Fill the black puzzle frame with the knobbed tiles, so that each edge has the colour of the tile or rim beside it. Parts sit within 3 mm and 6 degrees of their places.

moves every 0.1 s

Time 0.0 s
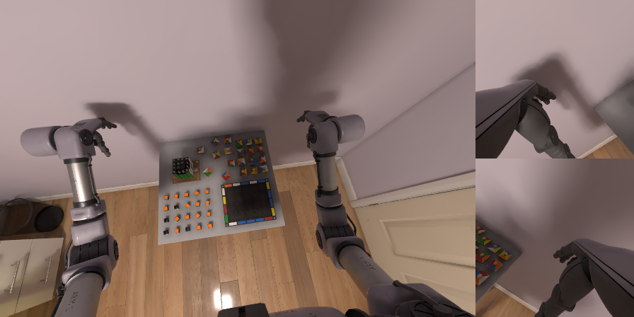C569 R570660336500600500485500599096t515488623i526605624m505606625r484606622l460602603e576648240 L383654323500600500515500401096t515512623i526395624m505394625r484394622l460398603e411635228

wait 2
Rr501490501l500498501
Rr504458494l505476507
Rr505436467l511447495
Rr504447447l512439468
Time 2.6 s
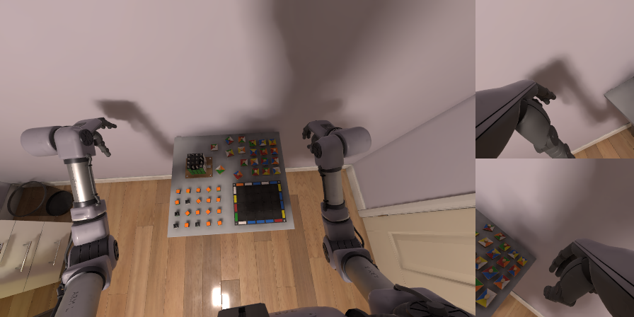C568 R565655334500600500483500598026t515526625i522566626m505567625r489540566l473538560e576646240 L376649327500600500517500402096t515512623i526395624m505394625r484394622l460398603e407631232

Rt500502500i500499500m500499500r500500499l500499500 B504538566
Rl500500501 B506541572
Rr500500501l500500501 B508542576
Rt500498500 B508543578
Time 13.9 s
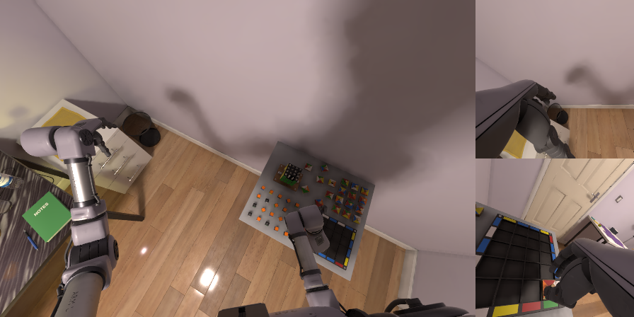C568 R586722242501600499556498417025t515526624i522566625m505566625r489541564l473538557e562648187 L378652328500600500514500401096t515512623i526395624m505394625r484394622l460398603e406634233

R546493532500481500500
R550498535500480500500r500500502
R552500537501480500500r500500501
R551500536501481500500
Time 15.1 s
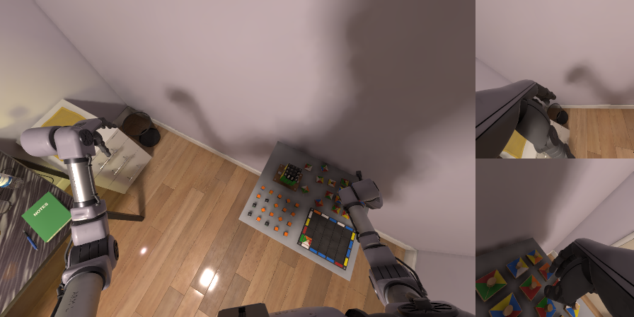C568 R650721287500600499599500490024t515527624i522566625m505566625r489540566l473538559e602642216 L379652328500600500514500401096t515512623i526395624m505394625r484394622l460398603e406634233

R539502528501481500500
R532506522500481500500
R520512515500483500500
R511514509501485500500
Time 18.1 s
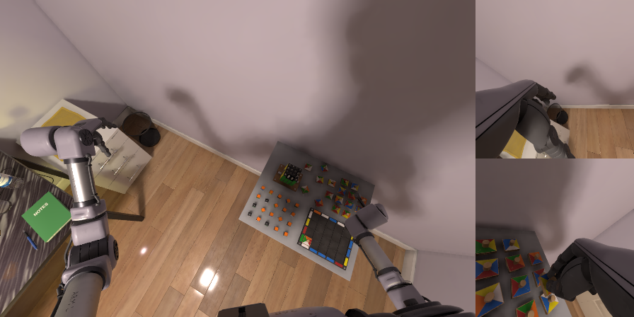C568 R644720267502600500598498519004t515536624i521554626m505555625r489540559l473538553e609632191 L379652328500600500514500401096t515512623i526395624m505394625r484394622l460398603e406634233

R467502450500501501500
R471504457500502500500
R476508465r500501499l500501499
R485514478
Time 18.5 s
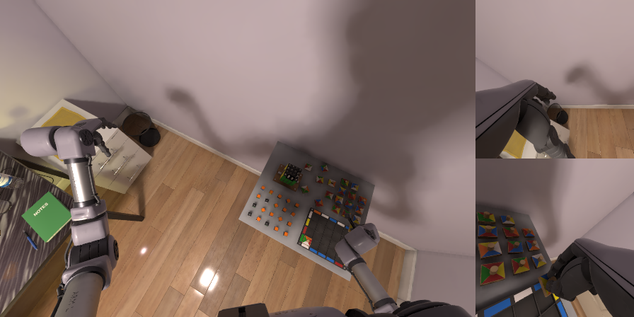C568 R631722249502600500599498517004t515536624i521554626m505555625r488541556l473539552e603630175 L378652328500600500514500401096t515512623i526395624m505394625r484394622l460398603e406634233

R493517489
R498511497
R499504499
hold
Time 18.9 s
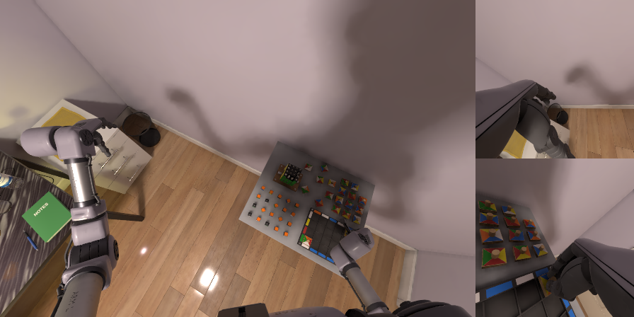C568 R630726246502600500598498517004t515536624i521554626m505555625r488542556l472540551e599632174 L379652328500600500514500401096t515512623i526395624m505394625r484394622l460398603e406634233

hold
hold
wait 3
R501502500500501500500
R501504501500502500500
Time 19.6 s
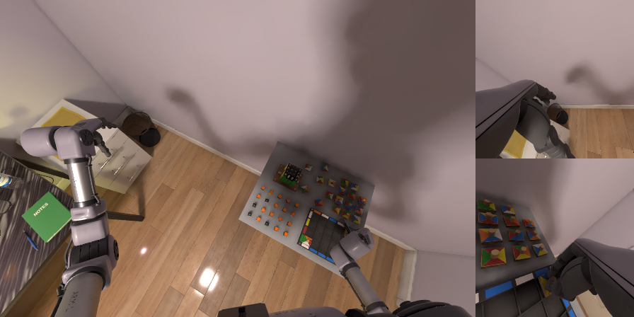C568 R630727246502600500599498516004t515536624i521554626m505555625r488542556l472540551e599632175 L379652328500600500514500401096t515512623i526395624m505394625r484394622l460398603e406634233

R500507501
R500509500
R500507499
hold
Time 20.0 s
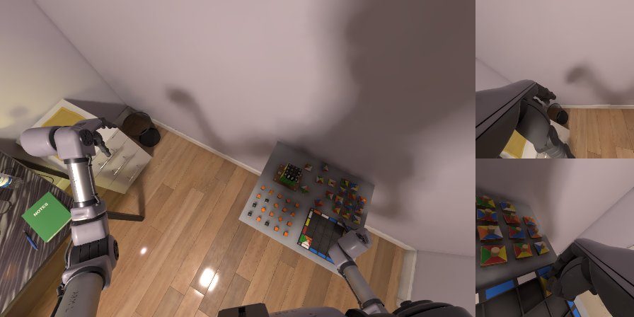C568 R630730246502600500599498516004t515536624i521554626m505555625r488542556l472540551e597634176 L379652328500600500514500401096t515512623i526395624m505394625r484394622l460398603e406634233

hold
R500501500t501507498i500496499m500497499r500501500
R500500500t500502500i500499500m500499500
Rt500499500i500501500m500501500r500499500
Rr500499500
Rt500499500
Rt500499500i500501500m500501500
Rt500497500i500503500m500503500
R500498500t500492500i501510500m500509500r500499503l500499502
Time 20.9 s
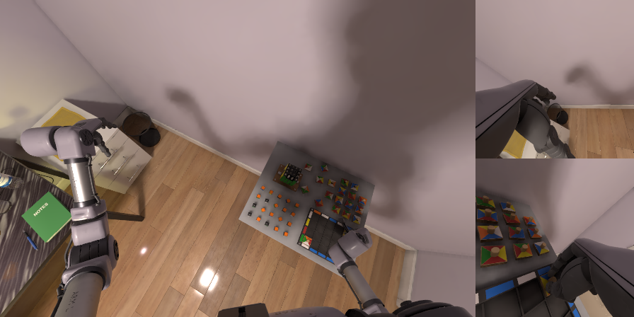C568 R630729246502600500599498515010t515533624i521557626m505558625r488542556l472540551e597634176 L379652328500600500514500401096t515512623i526395624m505394625r484394622l460398603e406634233

R501489501t500489500i501510500m500509500r500499505l500499504
R504479504t500493500r500500507l501498505
R515480518500501500500t500499500r500499506l500499505
R526487533t500503500r500499505l500499504
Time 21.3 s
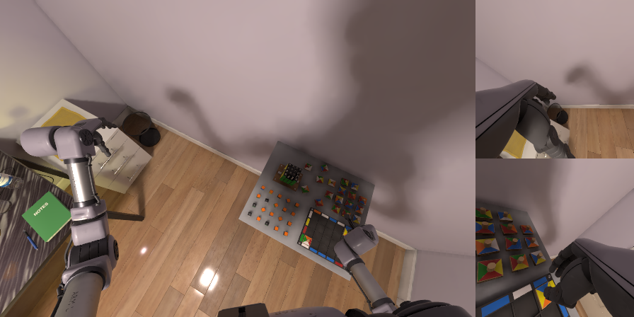C569 R634722251502600500599498515026t515525624i522566626m505566626r489540564l473538557e603630177 L378653328500600500514500401096t515512623i526395624m505394625r484394622l460398603e406634233

R532494543500501501500l500500503
R534498544
R531502539500501500500
R526505533500501500500
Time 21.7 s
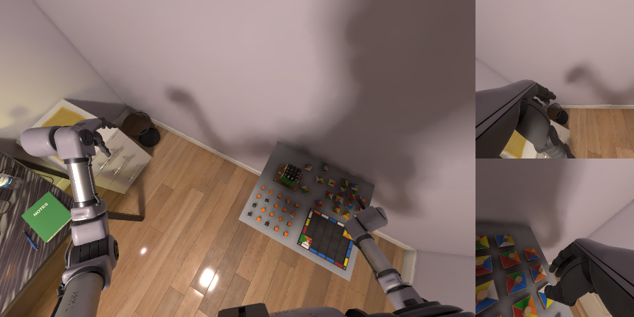C568 R647722268500600500599500513024t515528624i522566626m505566626r489540566l473538559e609633192 L379652328500600500514500401096t515512623i526395624m505394625r484394622l460398603e406634233

R516510521
R509513513500501500500
R503510504
R501504501500500500500
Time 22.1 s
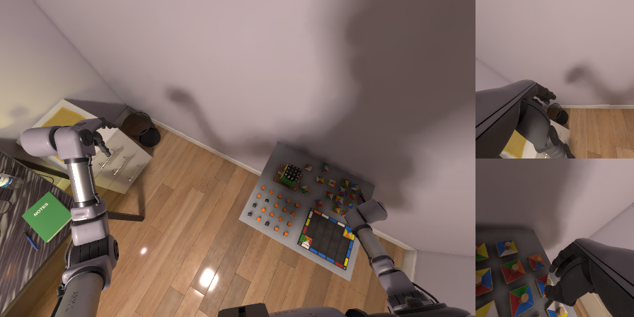C568 R651726273500600500599500512024t515528624i522566626m505566626r489540566l473538559e607637201 L379652328500600500514500401096t515512623i526395624m505394625r484394622l460398603e406634233

hold
hold
R499505499t500502500i500496500m500498500
R499510499t500505500i499493500m500494500
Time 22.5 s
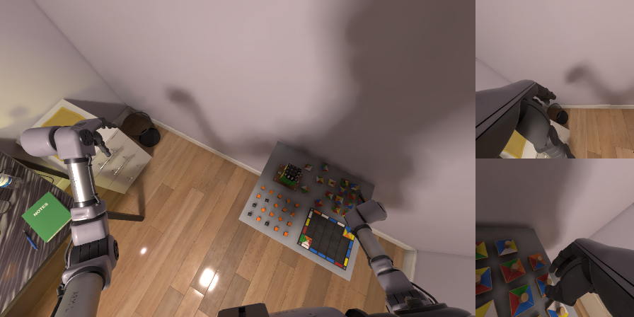C568 R651728273500600500599500512022t515529624i522565626m505565626r489540566l473538559e606637202 L379653328500600500514500401096t515512623i526395624m505394625r484394622l460398603e406634233

R499512500
R500509500t500505500i499493499m500494500
Rt500504500i499493499m500494500
Rt500504500i499494500m500494500
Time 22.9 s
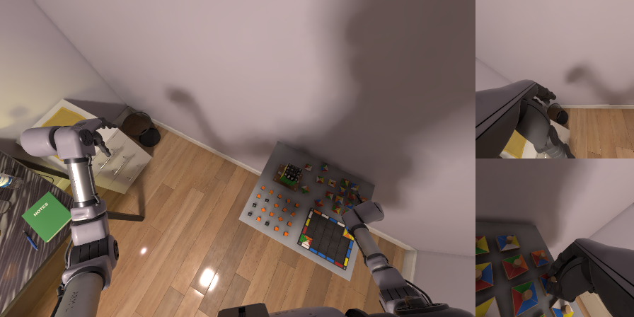C568 R651731273500600500599500513008t515534625i521556625m505558626r489540566l473538559e604639203 L378652328500600500514500401096t515512623i526395624m505394625r484394622l460398603e406634233

R500500500t500505500i500495500m500494500
Rt501500500i500500499m500494500
Rt501504499i500497499m500498499
R500499500t501509497i500495498m500497497r500501498l500500498
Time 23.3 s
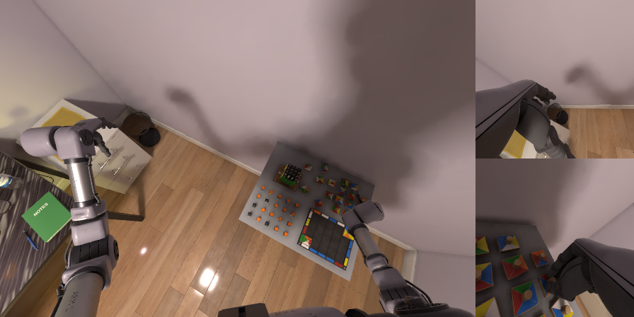C568 R651731273500600500599500513006t515534625i521555625m505554626r489540566l473538559e604639203 L379652328500600500514500401096t515512623i526395624m505394625r484394622l460398603e406634233

R499489500500498500500t501509497i500496499m500499498r500500497
R496478499500494500500i500495499m500497499l500500497
R483475497500484500500m500497499r500500497
R467479494500473500500m500496498r500500497l500500498
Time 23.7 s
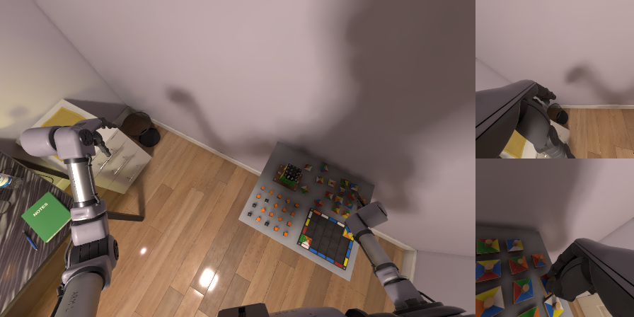C568 R646722272500600500596500529005t515535624i521555626m505555626r489540562l473538556e609635196 L379653328500600500514500401096t515512623i526395624m505394625r484394622l460398603e406634233

R457489492500465500500t500508498i500494498m500496498l500500498
R453496492500459500500t501510498m500496498r500500497l500500498
R456500493500457501500t501510497m500496498l500500498
R459500494501457501500r500501497l500501498
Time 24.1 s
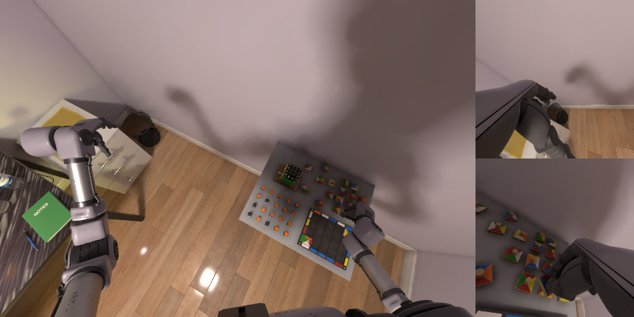C568 R627720269501600500564500577004t514535625i521554626m505555625r489540559l473538554e609629182 L378652328500600500514500401096t515512623i526395624m505394625r484394622l460398603e406634233

R464500494501457501500t501510497l500501498
R465501494500457501500
R471500495500461501500r500501499l500501498
R476500497501466501500
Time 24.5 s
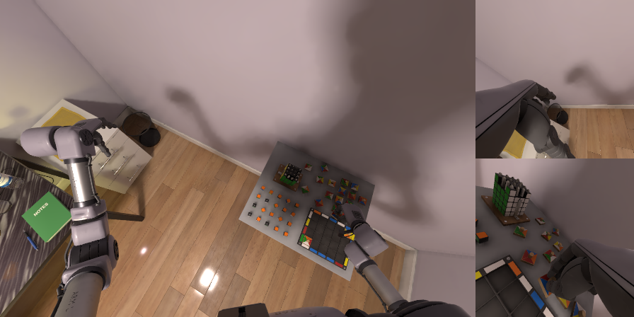C568 R614720267501600500511500599004t514535624i521554626m505555625r488541557l472539552e610625177 L378652328500600500514500401096t515512623i526395624m505394625r484394622l460398603e406634233

R480500497501468501500
R481500497500469501500r500501499l500501499
R482500498500469500500
R483500498500467500500
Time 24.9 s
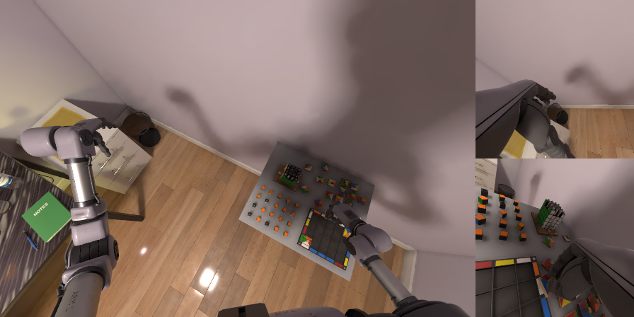C568 R606721265500600501466499594004t514535624i521554626m505555625r488543556l472540550e615622179 L379652328500600500514500401096t515512623i526395624m505394625r484394622l460398603e406634233

R484501498499466501500
R484501498499463501500
R484502498500461501500
R485503498500459501500
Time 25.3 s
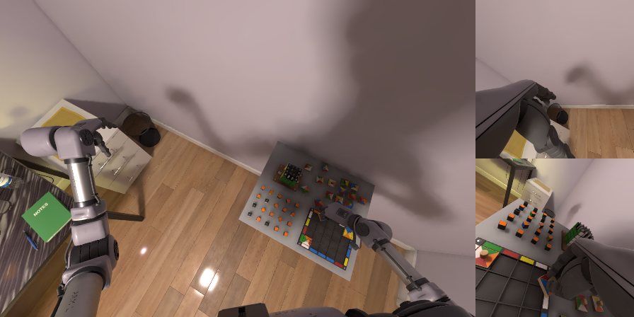C568 R599722264500600501422499563004t514535624i521554626m505555625r488543556l472540550e622619189 L379652328500600500514500401096t515512623i526395624m505394625r484394622l460398603e406634233

R487504499499457501500
R490505500499457501500
R494506500499460501500
R497507500499464500500
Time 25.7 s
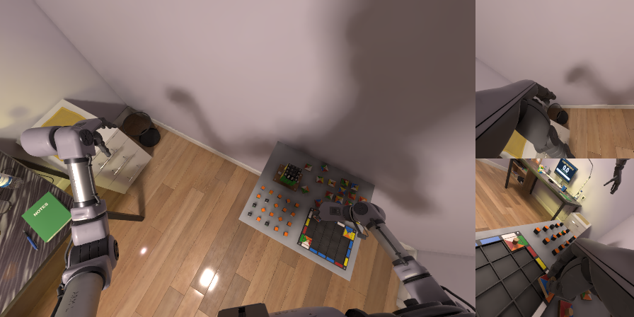C568 R595724264498600501400498507004t514535624i521554626m505555625r488543556l472540550e618627199 L379652328500600500514500401096t515512623i526395624m505394625r484394622l460398603e406634233

R499508500499473500500
R500508500499483500500
R500506500499492500500
R500502500
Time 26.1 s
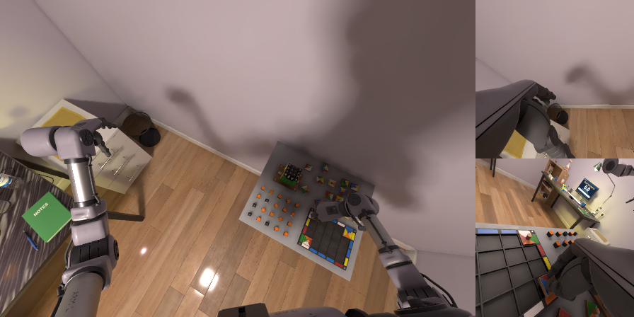C568 R594727264498600500401498486004t514535624i521554626m505555625r488543556l472540550e612634205 L378652328500600500514500401096t515512623i526395624m505394625r484394622l460398603e406634233

hold
hold
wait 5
R501500500
hold
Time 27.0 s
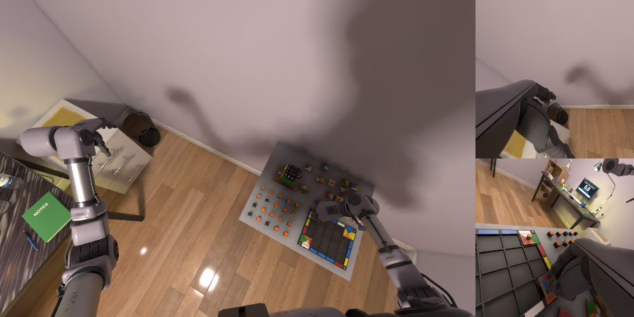C568 R595726264498600499401498486004t514535624i521554626m505555625r488543556l472540550e612634205 L378652328500600500514500401096t515512623i526395624m505394625r484394622l460398603e406634233

R501501500
hold
R500500500
Ri499494497
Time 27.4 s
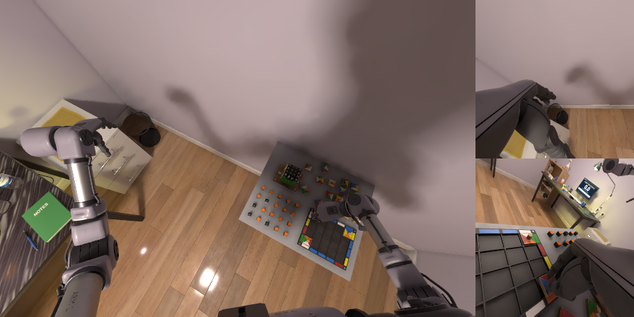C568 R595727264498600499401498486004t514535624i521554626m505555625r488543556l472540550e612634205 L378652328500600500514500401096t515512623i526395624m505394625r484394622l460398603e406634233

R499501500
R498503499500501500500
R498505499
R499508499500501500500
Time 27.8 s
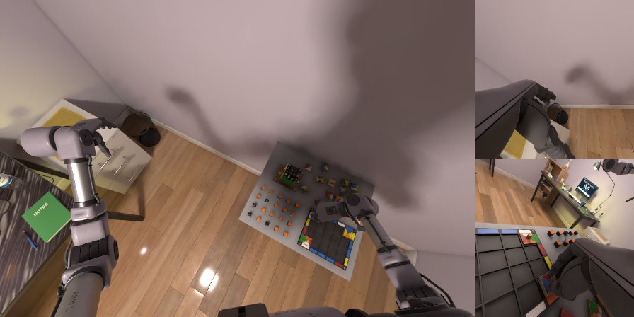C568 R595728263498600499401498487004t514535624i521554625m505555625r488543556l472540550e611634205 L379652328500600500514500401096t515512623i526395624m505394625r484394622l460398603e406634233

R499508500
hold
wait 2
R500500499t501507498i500496499m500497499
Rt500502500i500499500m500499500
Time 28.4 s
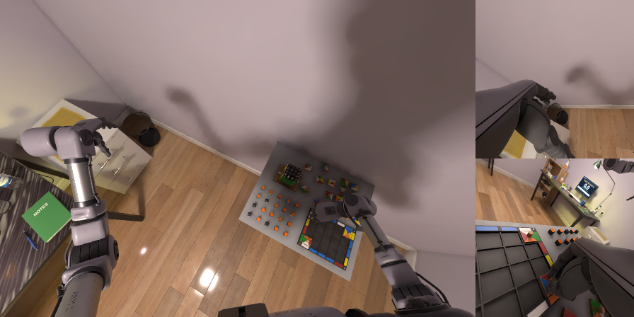C568 R594729263498600500401498487004t514535624i521554625m505555625r488543556l472540550e610636205 L379653328500600500514500401096t515512623i526395624m505394625r484394622l460398603e406634233

Rt500499500i500501500m500501500
hold
Rt500499500i500501500m500501500
Rt500499500i500501500m500501500
Rt500496500i500504500m500504500
R501498500t501492499i501508499m500509499r500499503l500499503
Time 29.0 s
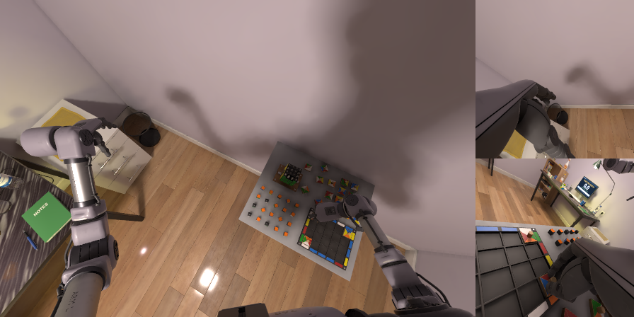C568 R594729263498600499401498487011t514532625i521557625m505558626r488543556l472540550e610635205 L378652328500600500514500401096t515512623i526395624m505394625r484394622l460398603e406634233

R502488502500502500500t501490499i501509500m500510499r500499505l500499504
R504479506500505500500t501495500m500506500r500499506l500499504
R514481522500512500500t500500501r500499506l500499505
R525488538500518500500r500499505l500499504
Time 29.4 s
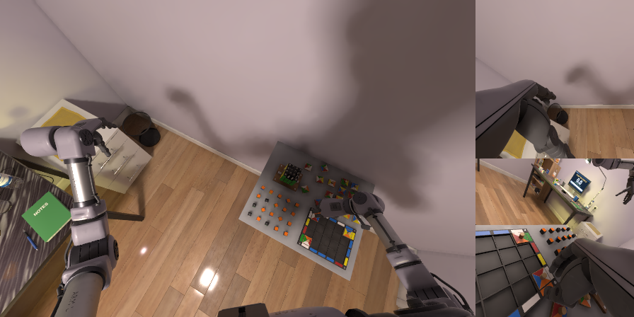C568 R598722269498600499400498500025t515526625i522565625m505566625r489541563l473539556e616631205 L378653328500600500514500401096t515512623i526395624m505394625r484394622l460398603e406634233

R533494551500521500500t500502500i500501500r500499504l500499504
R536498554500521499500
R536500555500521499500
R534500551501521499500
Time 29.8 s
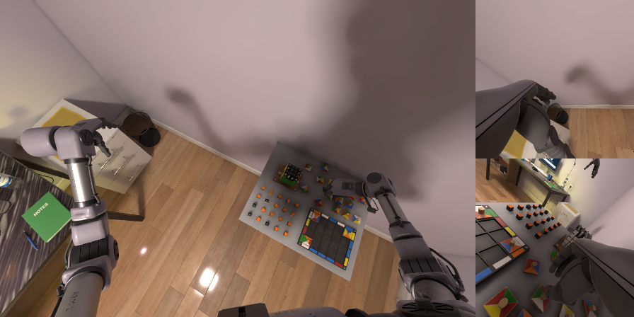C568 R613721292499600499405499530024t515528624i522566625m505566626r489540566l473538559e616631222 L379652328500600500514500401096t515512623i526395624m505394625r484394622l460398603e406634233

R529502544501521499500l500500501
R524506537500521499500
R516512526500519499500
R509515514500516498500
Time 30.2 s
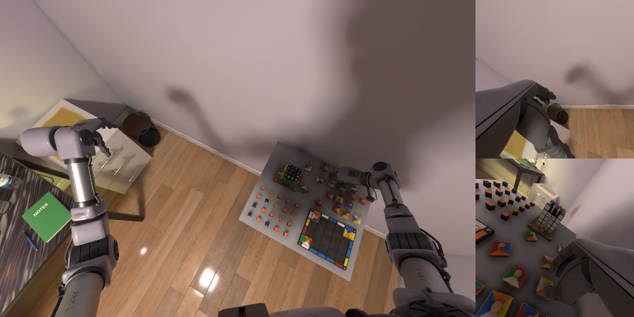C568 R623725306499600500418499557024t515528624i522566625m505566626r489540566l473538560e611631237 L379652328500600500514500401096t515512623i526395624m505394625r484394622l460398603e406634233

R504511505500510498500
hold
hold
hold
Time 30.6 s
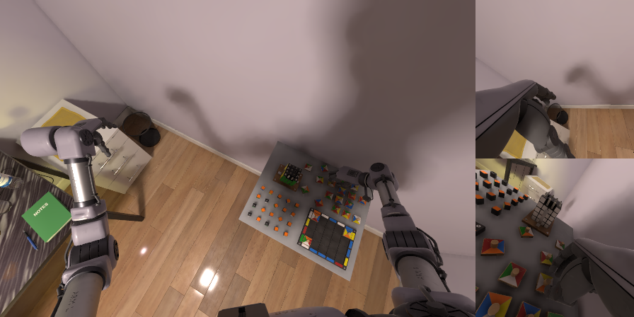C568 R623726307500600500421500561024t515528624i522566625m505566626r489540566l473538560e610632238 L379652328500600500514500401096t515512623i526395624m505394625r484394622l460398603e406634233

R500506500t500502500i500498500m500498500
R500512500t500505500i500495500m500494500
R499512500
R499509500t500504500i500495500m500494500
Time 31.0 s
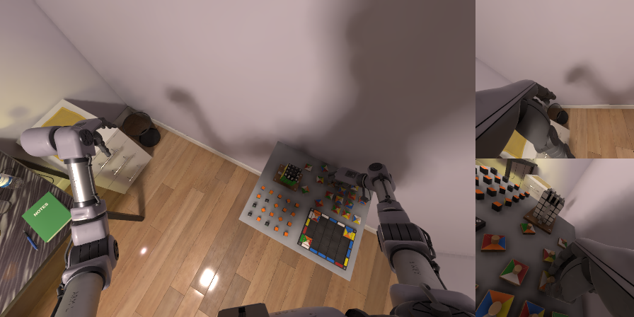C568 R623730307500600500421500561015t515532624i522562625m505561626r489540566l473538560e607632242 L378652328500600500514500401096t515512623i526395624m505394625r484394622l460398603e406634233

R500505500500500500500t500504500i500495500m500494500
Rt500504500i500495500m500494500
Rt500499500i499495500m500494500
Ri500498500m500494500
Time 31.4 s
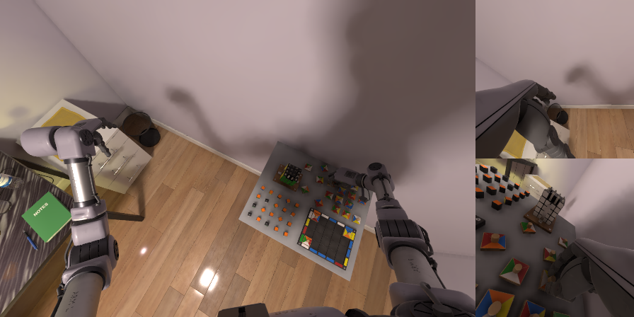C568 R623731307500600500421500561009t515532625i521557626m505554626r489540566l473538560e606632245 L378652328500600500514500401096t515512623i526395624m505394625r484394622l460398603e406634233

Rt500505499i500497499m500498499l500500499
R500500499500501500500t501511497i500497498m500498498r500500497l500500497
R501494499500506500500t501510498
R501488499500512500500t501509498i500496499m500497498r500500497
